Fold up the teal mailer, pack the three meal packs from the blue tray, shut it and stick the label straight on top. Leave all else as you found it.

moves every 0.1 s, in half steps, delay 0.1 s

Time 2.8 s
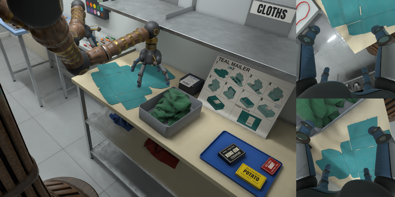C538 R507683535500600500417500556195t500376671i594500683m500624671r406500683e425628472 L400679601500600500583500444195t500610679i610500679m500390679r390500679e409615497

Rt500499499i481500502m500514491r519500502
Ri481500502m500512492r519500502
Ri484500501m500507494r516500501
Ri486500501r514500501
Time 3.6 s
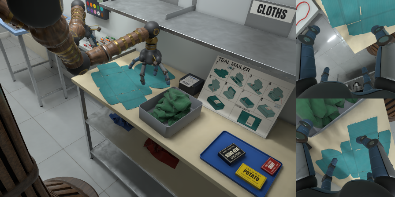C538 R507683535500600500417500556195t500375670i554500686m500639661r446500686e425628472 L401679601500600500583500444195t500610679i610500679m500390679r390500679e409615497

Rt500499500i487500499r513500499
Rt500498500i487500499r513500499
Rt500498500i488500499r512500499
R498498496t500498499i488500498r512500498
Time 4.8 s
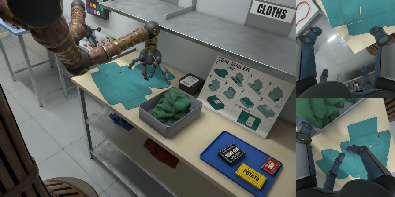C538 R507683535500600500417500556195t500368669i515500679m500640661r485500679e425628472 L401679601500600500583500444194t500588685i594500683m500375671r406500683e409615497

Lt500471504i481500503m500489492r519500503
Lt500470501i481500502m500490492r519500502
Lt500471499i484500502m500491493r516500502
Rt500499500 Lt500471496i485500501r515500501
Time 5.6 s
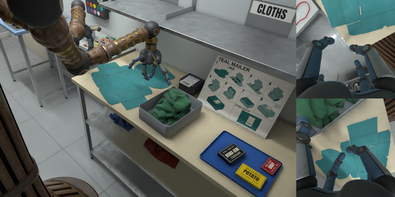C538 R507683535500600500417500556195t500368668i515500679m500640661r485500679e425628472 L401679601500600500583500444142t500522682i556500687m500360661r444500687e409615497

Lt500490496i486500499r514500499
Li487500499r513500499
Li487500498r513500498
L498498496i487500498r513500498
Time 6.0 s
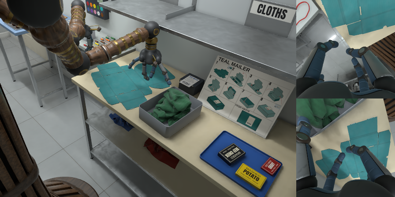C538 R507683535500600500417500556195t500368668i515500679m500640661r485500679e425628472 L401679601500600500583500444135t500515679i540500685m500360661r460500685e409615497

L498496496i487500498r513500498
Li488500497r512500497
Li487500497r513500497
Li487500496r513500496
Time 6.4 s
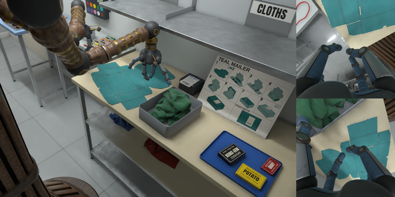C538 R507683535500600500417500556195t500368668i515500679m500640661r485500679e425628472 L400678601500600500583500444135t500515679i525500682m500360661r475500682e410615496

Li488500496r512500496
R500496498e512504497
Re526514484 Li496500499r504500499
Re533520475
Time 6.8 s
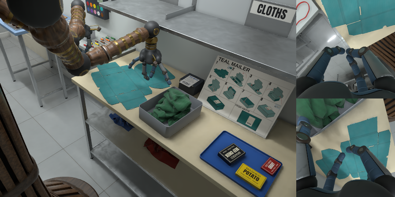C538 R507682535500600500417500556195t500368668i515500679m500640661r485500679e427630470 L400678601500600500583500444135t500515679i515500679m500360661r485500679e410615496

Re535520475
Re535518475
Re534514477
Re534512479
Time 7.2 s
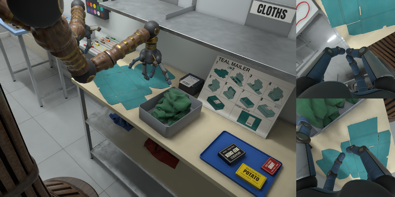C538 R507682535500600499417501556195t500368668i515500679m500640661r485500679e434635463 L401678601500600500583500444135t500515679i515500679m500360661r485500679e410615496

Re534512479
Re534510481
Re532508481
Re532506483
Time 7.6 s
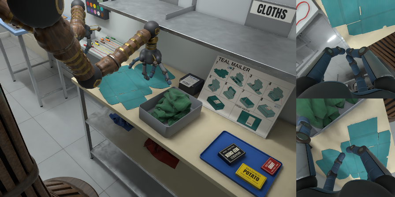C538 R507682535500600500417501556195t500368668i515500679m500640661r485500679e441638458 L401678601500600500583500444135t500515679i515500679m500360661r485500679e410615496

Re532506483
Re532504485
Re532502485
hold
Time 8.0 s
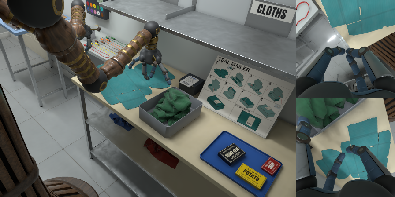C538 R507682535500600499417501556195t500368668i515500679m500640661r485500679e447639454 L401678601500600500583500444135t500515679i515500679m500360661r485500679e410615496

hold
hold
hold
Le483516506
Le465536507
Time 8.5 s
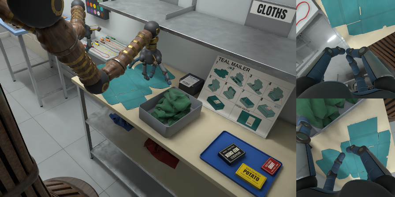C538 R507683535500600500417500555195t500368668i515500679m500640661r485500679e447640453 L401678601500600500583500444135t500515679i515500679m500360661r485500679e408616496

Le455542508
Le453540511
Le452538513
Le452534513
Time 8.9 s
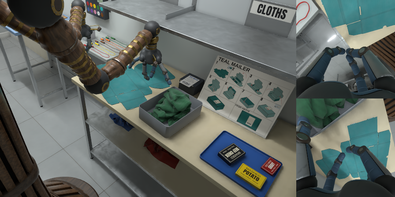C538 R507682535500600500417500555195t500368668i515500679m500640661r485500679e447640453 L400678601499600500583501444135t500515679i515500679m500360661r485500679e398626497

Le454530516
Le454528516
Le456524518
Le458520518
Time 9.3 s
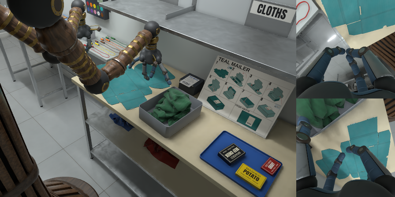C538 R507682535500600500417500555195t500368668i515500679m500640661r485500679e447640453 L401678601499600500583501444135t500515679i515500679m500360661r485500679e388633500

Le458518518
Le460518518
Le462514518
Le462512518
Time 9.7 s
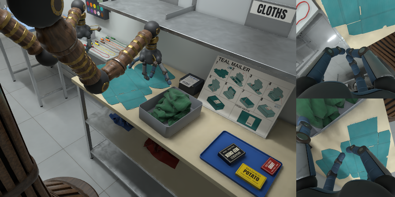C538 R507683535500600500417500555195t500368668i515500679m500640661r485500679e447640453 L401678600499600500583500444135t500515679i515500679m500360661r485500679e378637502

Le464510519
Le466508519
Le466506519
Le468506519
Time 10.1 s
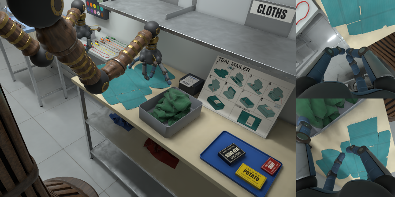C538 R507682535500600500417500555195t500368668i515500679m500640661r485500679e447639453 L401678601499600500583500444135t500515679i515500679m500360661r485500679e370640506

Le470506519
Le470504519
Le470502519
hold
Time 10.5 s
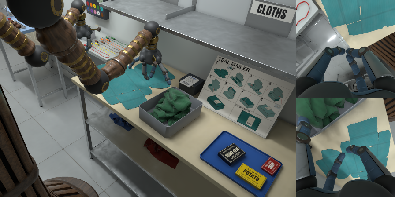C538 R507682535500600500417500555195t500368668i515500679m500640661r485500679e447640453 L401678601500600500583500444135t500515679i515500679m500360661r485500679e363641509

hold
hold
R499500486500504496500 L500498498500522500500
R499502472501510490500 L500498498500548500500
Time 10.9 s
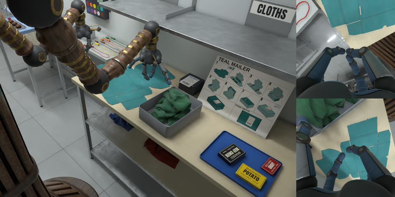C538 R507682535500600500417500556195t500368668i515500679m500640661r485500679e447640452 L400678601500600500582500443135t500515679i515500679m500360661r485500679e362642509

R499504454504516484500 L498498496500568500500
R498506441504522482500 L498498496500580498500
R498508434502524478500 L498498498500586498500
R501508432502524476500 L500498498500588500500
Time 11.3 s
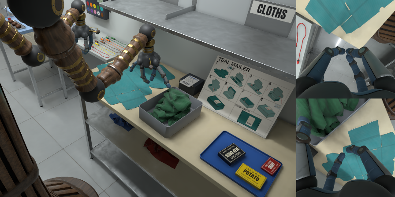C538 R507684524512599501426509567195t500368668i515500679m500640661r485500679e442647439 L400679600500600500541500409135t500515679i515500679m500360661r485500679e359642511

R498510436502524478500 L500498498500588500500
R500510442502524480500 L500498500500586500500
R501506454500518484500 L500498500500586500500
R499502470501510490500 L500498498500586500500
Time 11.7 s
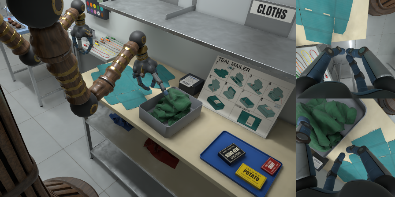C538 R508686511528596499441518579195t500368668i515500679m500640661r485500679e437652426 L400678601500600500475500403135t500515679i515500679m500360661r485500679e355642513

R500502484500504496500 L498498498500574500500
R499500494 L498500496500556500500
L504504482500532498500
L510510463500512498500
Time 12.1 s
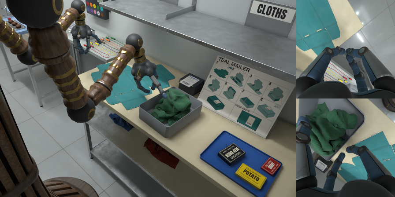C538 R508686508531595498444520581195t500368668i515500679m500640661r485500679e437653424 L401679599500600500430500428135t500515679i515500679m500360661r485500679e353643513

L518520439500506500500
L524526420500506500500
L525530408500506500500
L528532404500508498500
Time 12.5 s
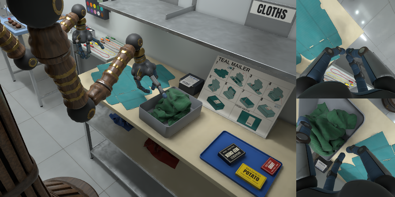C538 R508686508531595498444520581195t500368668i515500679m500640661r485500679e437653424 L405684586500600500427500431135t500515679i515500679m500360661r485500679e350648501

L527534406500508498500
L525534406500508500500
L527534406500510500500
L527534406500510498500
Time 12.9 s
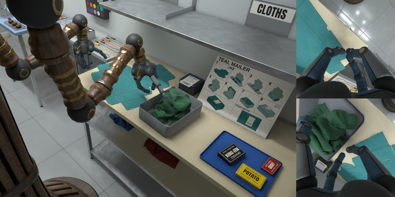C538 R508686508531595498444520581195t500368668i515500679m500640661r485500679e437653424 L412692563501600501422502437135t500515679i515500679m500360661r485500679e345653487

L528534404500508498500
L526532404500508498500
L521532406498510500500
L519534405498512498500
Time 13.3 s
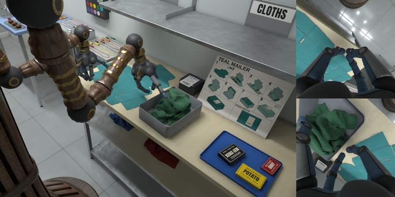C538 R508686508531595498444520581195t500368668i515500679m500640661r485500679e437653424 L417699545502600502419502442135t500515679i515500679m500360661r485500679e340655475

L509536404500512498500
L497536403500514498500
L483534404500516498500
L471532407500518498500
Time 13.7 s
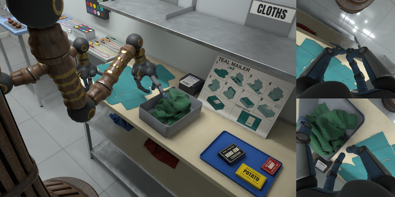C538 R508686508531595498444520581195t500368668i515500679m500640661r485500679e437653424 L417708521503600502413503451135t500515679i515500679m500360661r485500679e330656463

L454532413500520498500
L442532420500520496500
L433528427500520496500
L424526432500522498500e429478425
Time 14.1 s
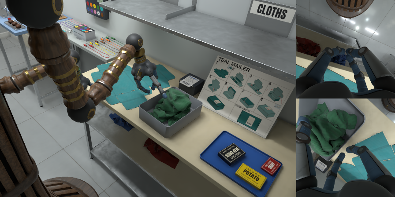C538 R508686508531595498444520581195t500368668i515500679m500640661r485500679e437653424 L406715504506600501406506465135t500515679i515500679m500360661r485500679e314654446

L420524438500522498500
L418524440500522498500
L418524440502522498500
L417524442502522498500
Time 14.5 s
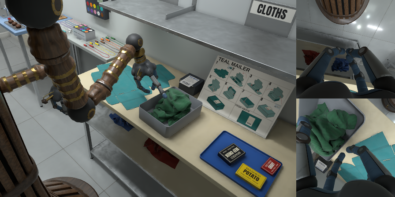C538 R508686508531595498444520581195t500368668i515500679m500640661r485500679e437653424 L388720490508600501402508482135t500515679i515500679m500360661r485500679e297647431

L421522444500520498500
L427520449500518500500
L444516460502514500500
L464510474502510500500
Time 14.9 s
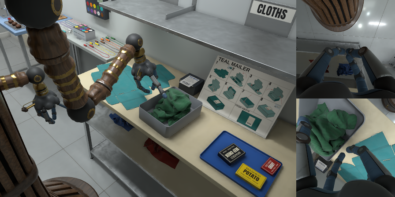C538 R508686508531595498444520581195t500368668i515500679m500640661r485500679e437653424 L373724480509600501400509496135t500515679i515500679m500360661r485500679e281637423

L483504486
hold
hold
hold
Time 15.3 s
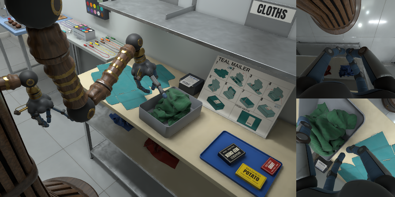C538 R508686508531595498444520581195t500368668i515500679m500640661r485500679e437653424 L371725478509600501400509498135t500515679i515500679m500360661r485500679e279636422

hold
R498492498e502492500 L498494498e500492500
R500480498e502480500 L498482498e500480500
R500468498e502468502 L498470498e500468500
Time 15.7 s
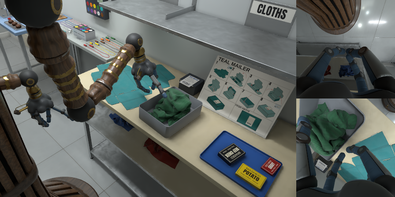C538 R508683508531595498444520581195t500368668i515500679m500640661r485500679e437651424 L371722478509600501400509498135t500515679i515500679m500360661r485500679e279634422

R498458498e500462502 L500458498e500462500
R498448498e502458504 L500448498e500458500
R500446498e501456506 L500448498e500458500
R500454498e502458504 L500454498e500458500
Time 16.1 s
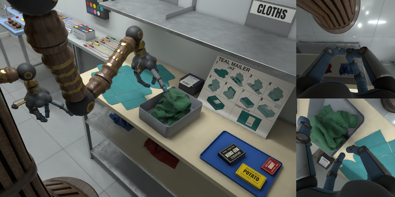C538 R508673508531595498444520581195t500368668i515500679m500640661r485500679e437642425 L371713478509600501400509498135t500515679i515500679m500360661r485500679e279625422

R498458498e500458502 L500458498e500460500
R500458498e500458502 L498458500e500460500
R500458500e502458502 L498458500e500460500
R498462498e502460500 L498462498e502460500
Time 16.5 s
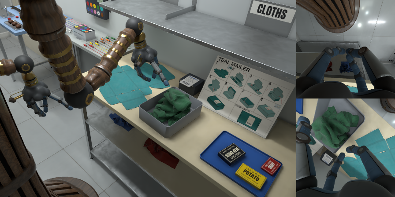C538 R508664508531595498444520581195t500368668i515500679m500640661r485500679e437633425 L371703478509600501400509498135t500515679i515500679m500360661r485500679e279616422

R498460498e500460500 L500462498e502460500
R500456498e500458502 L500458498e500460500
R500458498e500458502 L500458498e500460502
R498460498e500458500 L498460498e500460500
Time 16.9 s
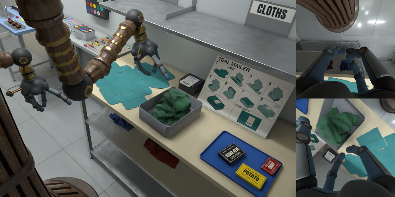C538 R508655508531595498444520581195t500368668i515500679m500640661r485500679e437624425 L371694478509600501400509498135t500515679i515500679m500360661r485500679e279607422

R498460498e500458500 L498460498e500460500
R500458498e502458502 L500458498e500460500
R498462498e500460500 L500462498e502460500
R498472498e500462498 L500472498e502462502
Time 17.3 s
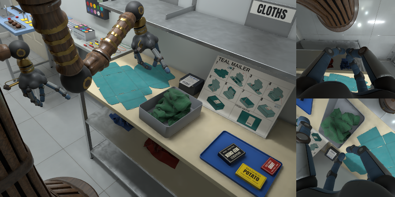C538 R508646508531595498444520581195t500368668i515500679m500640661r485500679e437615425 L371685478509600501400509498135t500515679i515500679m500360661r485500679e279598422

R498484498e500476498 L498486498e502478502
hold
hold
R500498498
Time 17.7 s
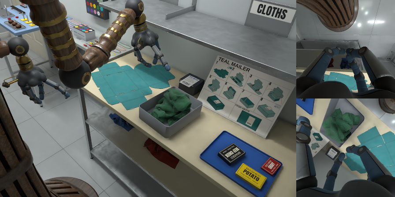C538 R508645508531595498444520581195t500368668i515500679m500640661r485500679e437612424 L371684478509600501400509498135t500515679i515500679m500360661r485500679e279595422

hold
hold
B501503499
B504511496
B507522491
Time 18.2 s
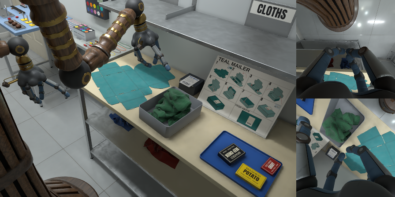C538 R508645508531595498445519581195t500368668i515500679m500640661r485500679e436612425 L370684479508600501400508498135t500515679i515500679m500360661r485500679e278595424

B511532487
L493502507498500498500 B514541484
B517548482
B519553479
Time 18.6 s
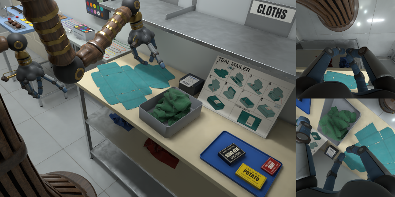C538 R500645518531595497449520584195t500368668i515500679m500640661r485500679e426612437 L361685497509600500400509504135t500515679i515500679m500360661r485500679e268595442

B520556478
B520557477
B519556478
B518553479
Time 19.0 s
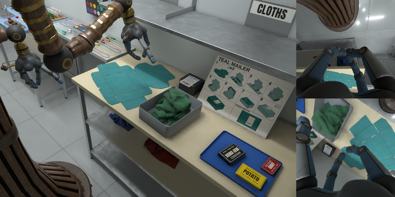C538 R492645529531595495454520587195t500368668i515500679m500640661r485500679e412612454 L352685516509600499401509510135t500515679i515500679m500360661r485500679e254595470

L498498496 B517548481
B515541484
B511532487
B507522491
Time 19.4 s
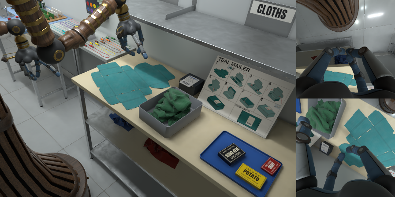C538 R486645539531595493459520589195t500368668i515500679m500640661r485500679e402612467 L345685533509600498402509515135t500515679i515500679m500360661r485500679e246595492

B504512495
hold
hold
hold
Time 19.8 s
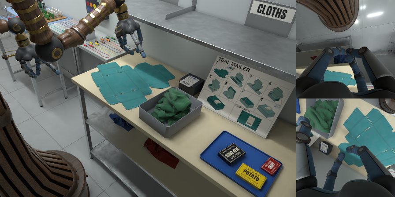C538 R486645539530595493460520589195t500368668i515500679m500640661r485500679e400612469 L345684534509600499402509516135t500515679i515500679m500360661r485500679e244595495

hold
hold
R498516504 L498504502
R500534502 L498510500
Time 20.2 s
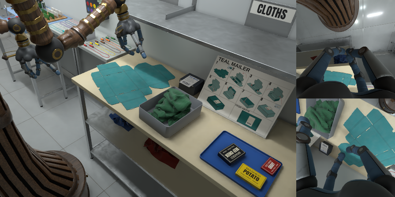C538 R486647540530595493460520589195t500368668i515500679m500640661r485500679e400612469 L345685534509600499402509516135t500515679i515500679m500360661r485500679e245595495

R500552500 L498516498
R502564498 L498522496
R502570500 L500526496
R502570502 L500528496
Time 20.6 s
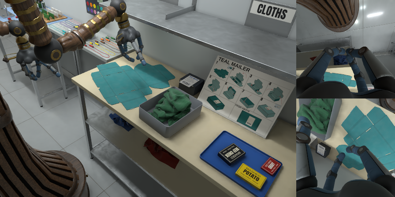C538 R486660540530595492460520589195t500368668i515500679m500640661r485500679e400613467 L345690534509600499402509516135t500515679i515500679m500360661r485500679e245595496

R502570504 L498528498
R502570504 L498528498
R502570502 L498528498
R502570502 L498528498
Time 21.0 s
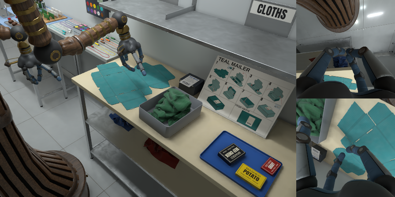C538 R487679542530595492460520589195t500368668i515500679m500640661r485500679e400613466 L345697534509600499402509516135t500515679i515500679m500360661r485500679e246596496

R502570502 L496530498
R502570502 L498528496
R502570502 L498528496
R502568504 L500528498
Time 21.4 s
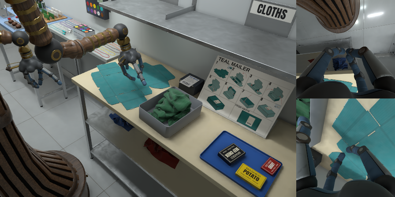C538 R488693542530595492460520589195t500368668i515500679m500640661r485500679e401612468 L345703534509600499402509516135t500515679i515500679m500360661r485500679e248597497

R502568504 L498530498
R500568502 L498528498
R500558502 L498528498
R500544500 L498530498
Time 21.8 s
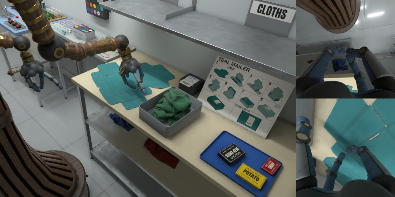C538 R488707543530595492460520589195t500368668i515500679m500640661r485500679e403611472 L344709534509600499402509516135t500515679i515500679m500360661r485500679e249599498

R500534498 L498528498
R498528498 L498528498
R498524500 L498528498
R494526495496498500500 L498528498
